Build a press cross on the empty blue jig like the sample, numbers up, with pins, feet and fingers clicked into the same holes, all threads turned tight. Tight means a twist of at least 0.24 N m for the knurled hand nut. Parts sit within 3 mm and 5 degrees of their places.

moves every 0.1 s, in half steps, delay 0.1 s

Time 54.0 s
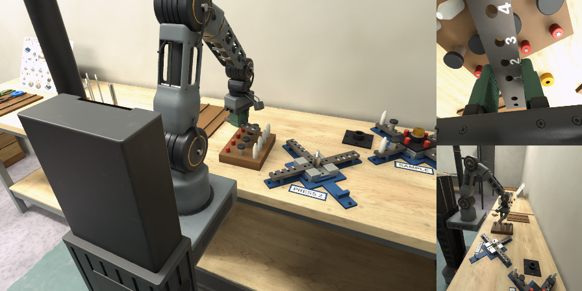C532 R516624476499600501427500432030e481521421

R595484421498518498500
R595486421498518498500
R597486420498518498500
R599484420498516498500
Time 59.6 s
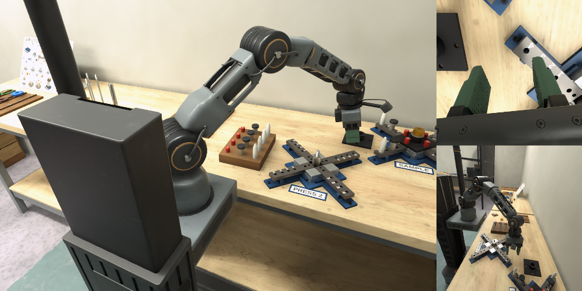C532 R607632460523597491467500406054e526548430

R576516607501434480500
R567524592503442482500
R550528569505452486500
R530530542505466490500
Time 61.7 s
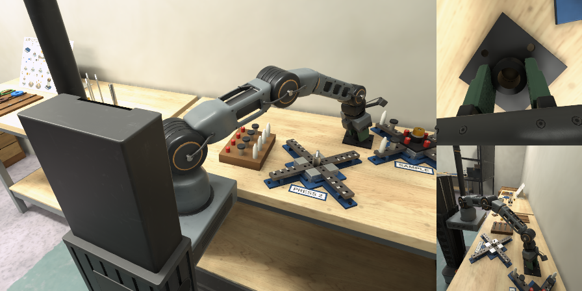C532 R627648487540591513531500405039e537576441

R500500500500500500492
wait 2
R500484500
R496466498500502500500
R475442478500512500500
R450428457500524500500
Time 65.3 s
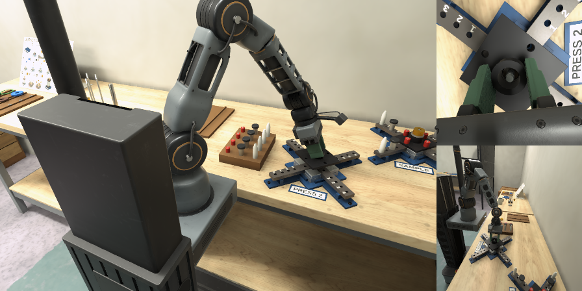C532 R574634441538591483459500409038e502527420

R500522502
R502518502
R502510502
hold
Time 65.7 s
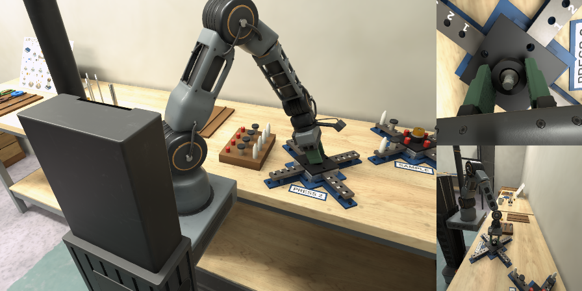C532 R574639441539591484459501409038e505529422

hold
R500500500
hold
hold
hold
R500498500
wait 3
R500500500500500500510
hold
hold
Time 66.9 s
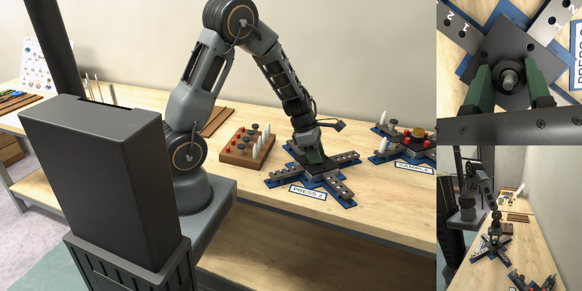C532 R574639441538591484460501409038e505529422

hold
R500498500
R500492500
R502484502
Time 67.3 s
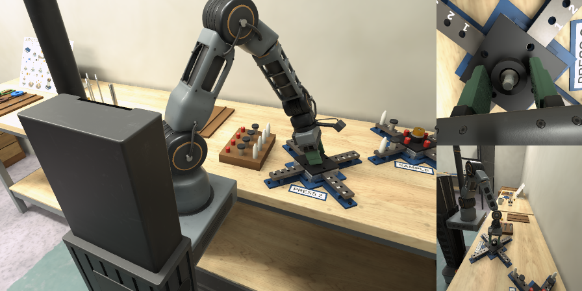C532 R574638441538591484460501409048e505529422

R502468502
R492454506500502502478
R455446521504510508500
R418448539507518516500
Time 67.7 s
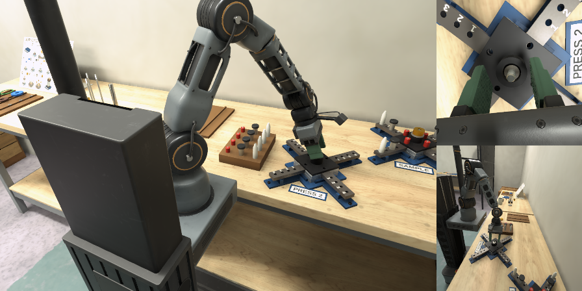C532 R573632442538591483459501409048e501526420

R393464552509520519500
R382482557511522521500
R378494559511522521500
R378500561511522519500
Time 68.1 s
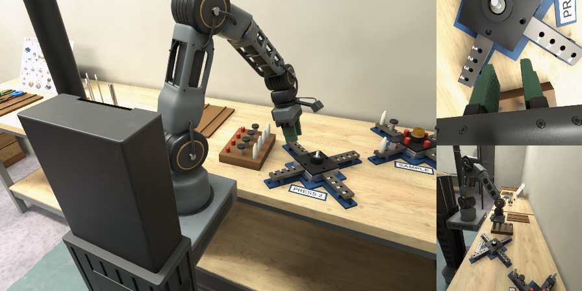C532 R553624452525596485446501416026e489522418

R378502561513522517500
R380504561515522519500
R382510559515520517500
R393520556513520515500
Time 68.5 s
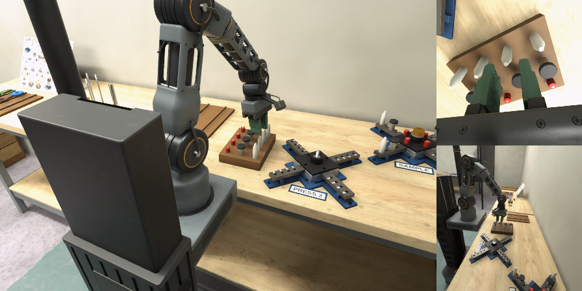C532 R530623464512599490435501424026e481520417

R419532541511516513500
R448538527509512511500
R475532513
R492520504
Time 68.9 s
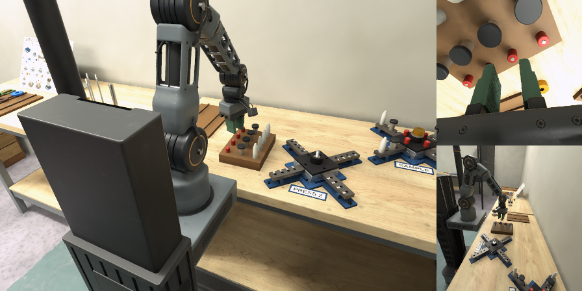C532 R509629475501600499425501433026e480521420

R498508500500502502500
hold
hold
R502512500
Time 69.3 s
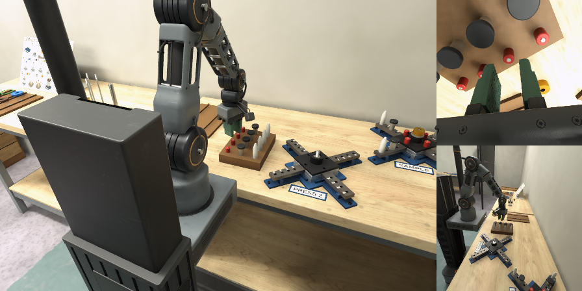C532 R508632475500600500424500435026e480521422

R502524500
R502536500
R500544500
R500538500
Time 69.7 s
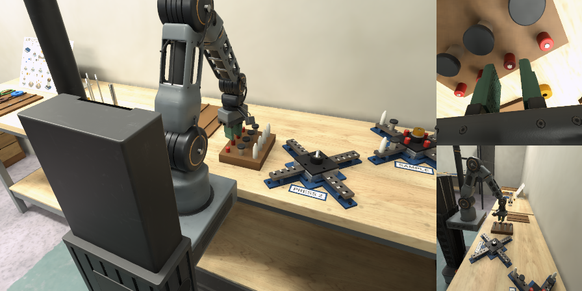C532 R508636475500600500424500435026e482522425

R500524500500498500482
R500512498
hold
hold
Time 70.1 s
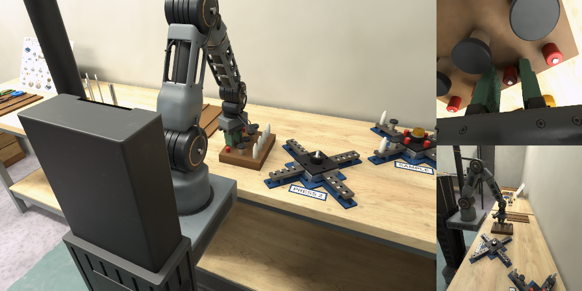C532 R508642475500600500425500434026e485524430

hold
hold
hold
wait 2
R500490500
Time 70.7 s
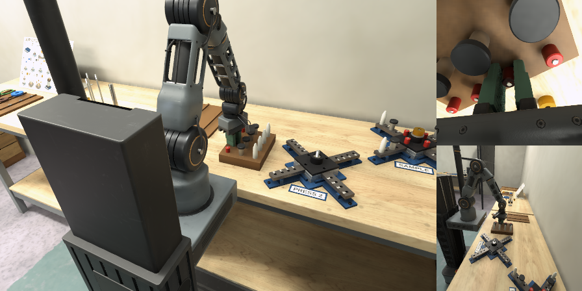C532 R508643475500600500425500434014e485524430

R500476500
R500456500
R500438500
R500422500
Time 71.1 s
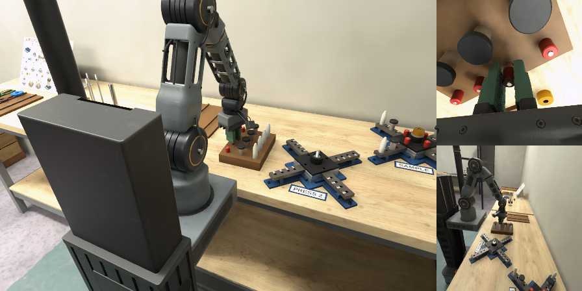C532 R508637475500600500425500434014e483523426

R506414496500502500500
R533424480500508500500
R564442460500512500500
R587464447500514500500
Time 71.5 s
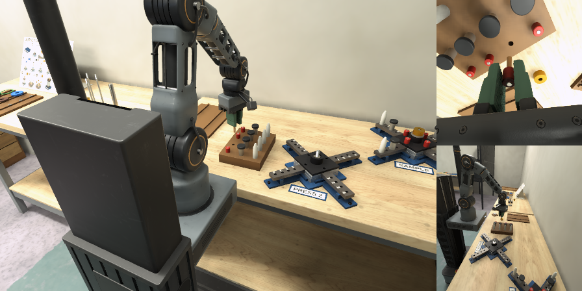C532 R511620473500600500423500436014e477519414

R598484442498514500500
R602496438498516500500
R602502438500516500500
R600504438500516498500
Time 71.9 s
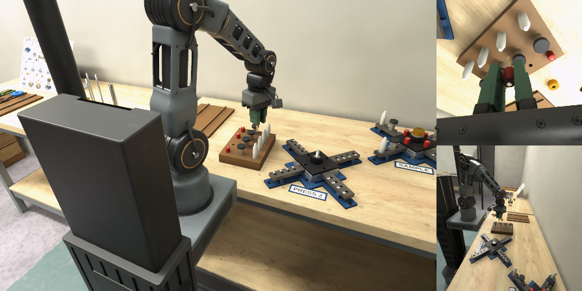C532 R531615461499600500417499445014e479519411

R602504438498514498500
R602504438498514500500
R602506436500516500500
R602512436500516500500
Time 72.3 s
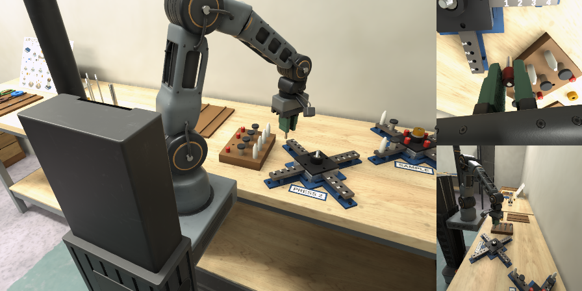C532 R552615447499600500411499455014e488521413

R600520440498514498500
R585536449498514498500
R562546462500512500500
R535546478
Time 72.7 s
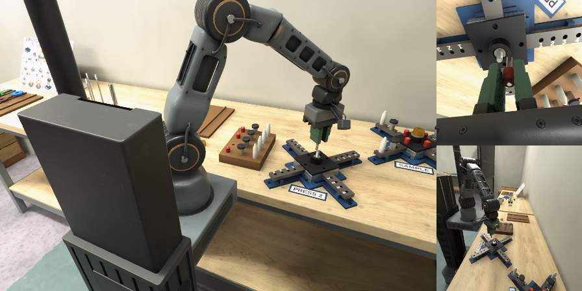C532 R570618436499600500407499464014e502526413

R512538493498502498500
R502526500
R500518502
R500514500
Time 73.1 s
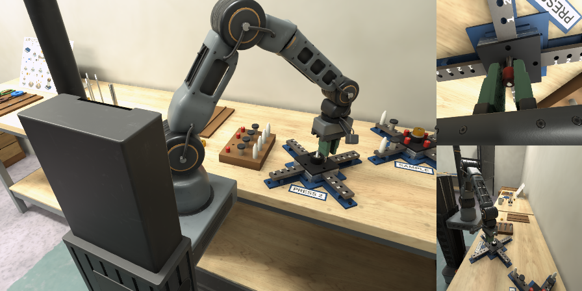C532 R576627432500600500405499468014e509529414

R500514500
R500512500
R500508500
R500504500
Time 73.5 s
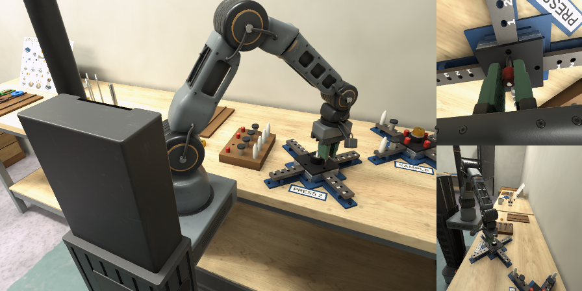C532 R577630432500600500405499468014e510530414

hold
R500502500
hold
hold
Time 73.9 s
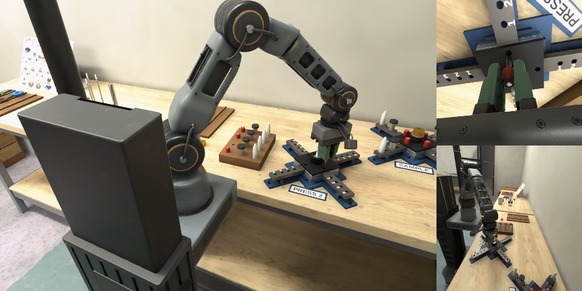C532 R577631432500600500405499468014e511530414

hold
R500502498
R500506496
R500510496498500498500
R500512498
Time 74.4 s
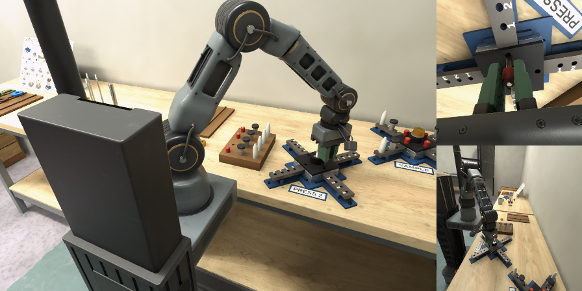C532 R577632431500600500405500468014e511530414

R500512500500500500500
R500510500
R500506500
hold
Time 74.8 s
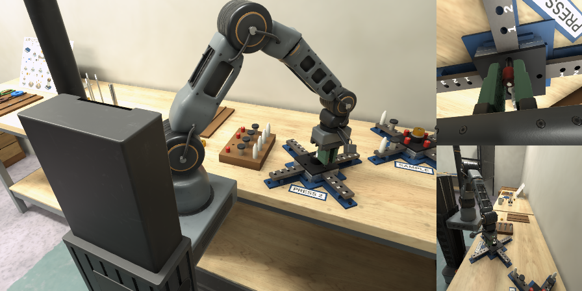C532 R577634431500600499405500468014e512531414

hold
R500508500
R500514500
R500518500
R500520500
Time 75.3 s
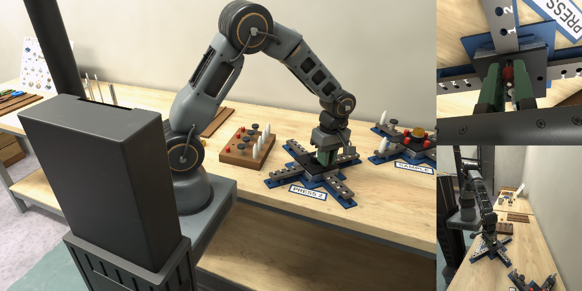C532 R577636431500600499405500468014e513532415

R500524500
R500524500
R500528500
R500528500
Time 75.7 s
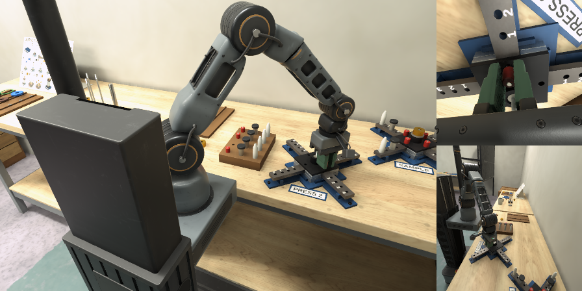C532 R577639431500600499405500468014e514533415

R500518500
hold
hold
R502508500
R500500500500500500510
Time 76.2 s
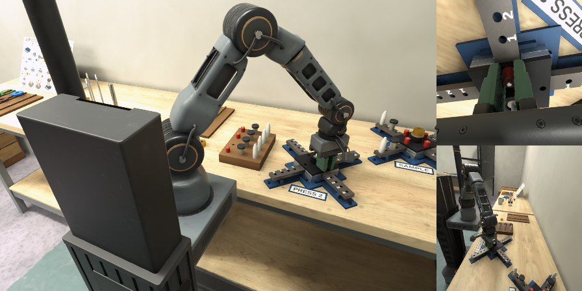C532 R577640431500600499405500468014e515533415

hold
R502498500
hold
R500496500
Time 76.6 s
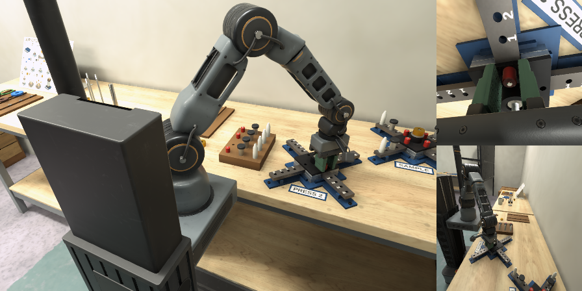C532 R577640431500600500405500468024e515533415

R500488500
R500472502
R500450500
R492432504500498500503
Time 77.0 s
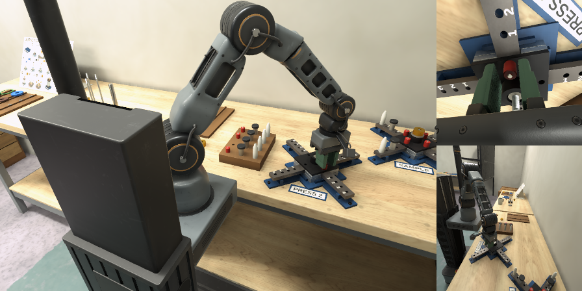C532 R577637431500600499405500468024e514532415

R457432517500486500500
R418444535500472502500
R391466546500466502500
R381488551500464500500
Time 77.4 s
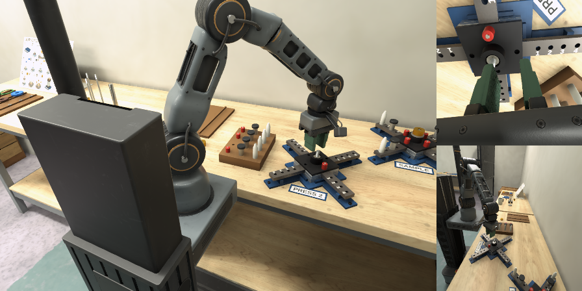C532 R565622436500600499411500455027e501525413

R377502553500464500500
R375506553500466502500
R377508551500466502500
R377510551502464502500
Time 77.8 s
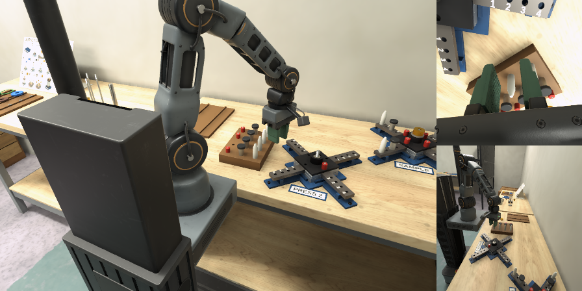C532 R539622448501600499425500434027e484520412

R377512551502464502500
R381516549500466502500
R395524544500468502500
R414532537502474502500
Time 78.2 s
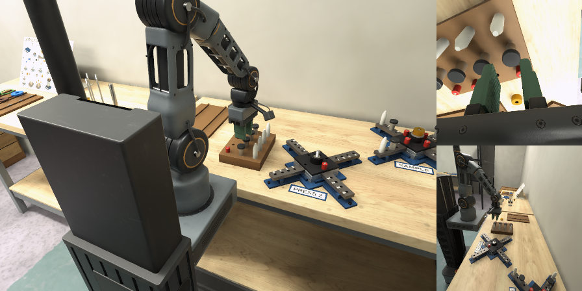C532 R513625459501600499445500417027e475519408

R444534525502482502500
R471530512500488502500
R490518505500494502500
hold
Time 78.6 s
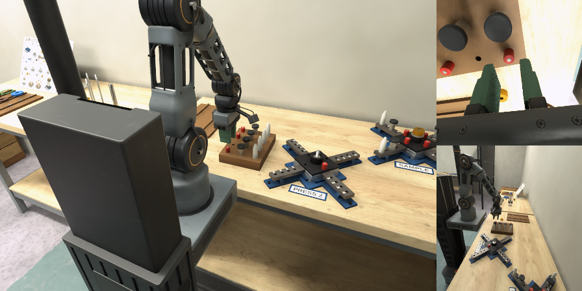C532 R503631464500600499455500411027e475519412

R500502500
hold
R500502500
R500510500
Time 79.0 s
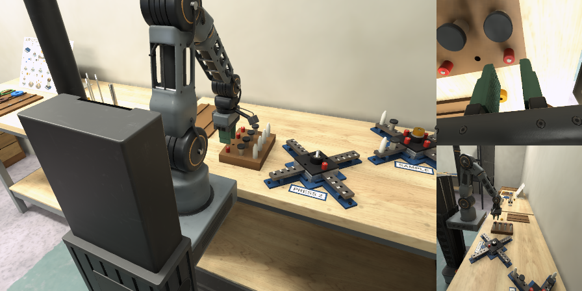C532 R503632464500600500456500410027e476519413

R500522500
R500536500
R500544500
R500538500
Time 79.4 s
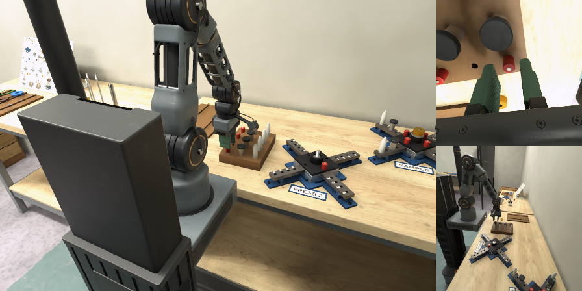C532 R502638464500600500456500410027e478520417

R502524500500500498481
R502512500
hold
hold
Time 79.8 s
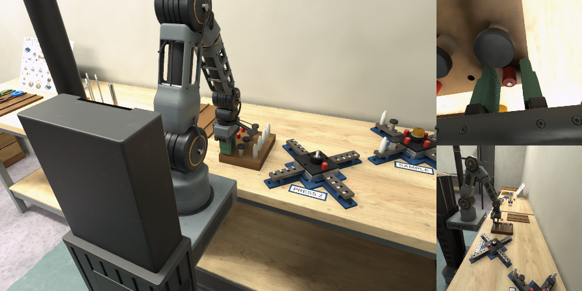C532 R503643464500600500456500410027e481521422

R500500500
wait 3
R500500500500500500494
hold
hold
R500490500
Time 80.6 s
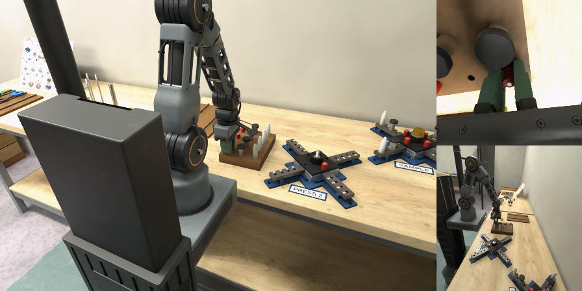C532 R503643464501600500456500410014e481521422

R500474500
R500452500
R504432498500498500500
R524416493500486502500
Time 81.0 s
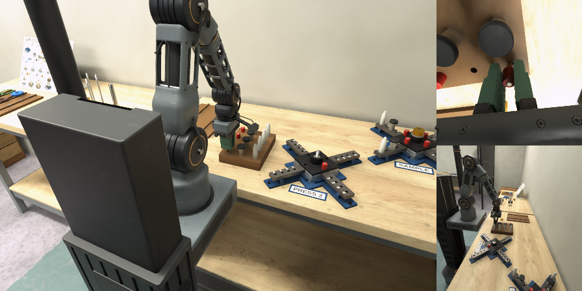C532 R503637464501600500456500410014e478520417

R551412489500474502500
R585438481500470500500
R612470475498470500500
R626486471498468500500
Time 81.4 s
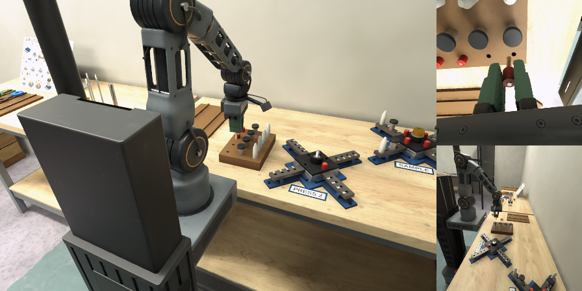C532 R513620461500600501470501405014e473519406

R628488472500468498500
R626488469500468498500
R626488469498468498500
R628490472498470498500
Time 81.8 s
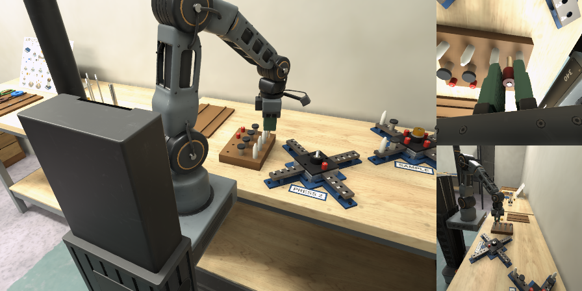C532 R540617455500600500493500400014e483520412

R628492472500470498500
R628502470500468498500
R624514471500468498500
R599538478500472498500
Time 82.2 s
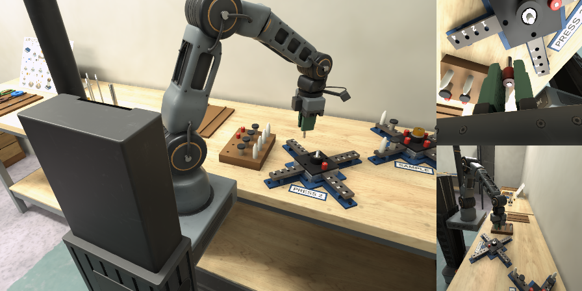C532 R567615448500600500516500401014e499525416

R571558484500476498500
R539556490500486498500
R514540497
R500526500500498500500
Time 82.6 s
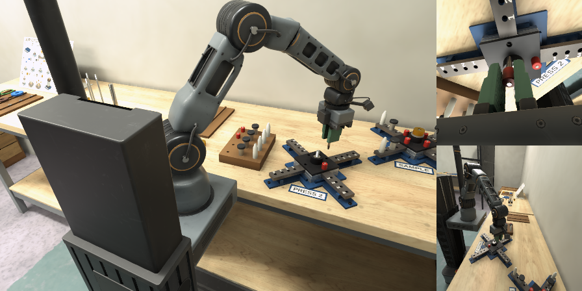C532 R582623444501600500531500405014e513532419

R498518500
R500516500
R500514500
R500512500
